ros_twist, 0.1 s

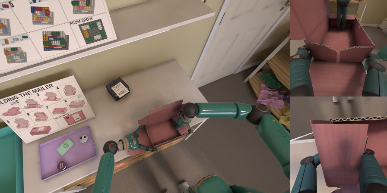R 460 -105 21, 0 0 -100, 4 100 0, 18, tips 0 -20 144, 12 15 144, -12 15 144. L 473 98 41, -2 -90 -44, -100 2 0, 126, tips 0 77 144, 12 -77 145, -12 -76 146. Base. Camera 285 199 891, 45 -19 -87, -41 -91 -1

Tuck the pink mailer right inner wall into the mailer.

right_twist: {linear: {x: -0.001, y: 0.008, z: 0.013}, angular: {x: 0.16, y: 0.00, z: 0.00}}
right_gripper: {position: 0.020}
right_thumb: {thumb_x: 0.000, thumb_y: 0.000, thumb_z: 0.000}
right_index: {index_x: 0.000, index_y: 0.021, index_z: 0.010}
right_middle: {middle_x: 0.000, middle_y: 0.010, middle_z: 0.000}
left_twist: {linear: {x: 0.000, y: 0.000, z: 0.000}, angular: {x: 0.00, y: 0.00, z: 0.00}}
left_gripper: {position: 0.126}
left_thumb: {thumb_x: 0.000, thumb_y: 0.000, thumb_z: 0.000}
left_index: {index_x: 0.000, index_y: 0.000, index_z: 0.000}
left_middle: {middle_x: 0.000, middle_y: 0.000, middle_z: 0.000}
cmd_vel: {linear: {x: 0.000, y: 0.000}, angular: {z: 0.00}}
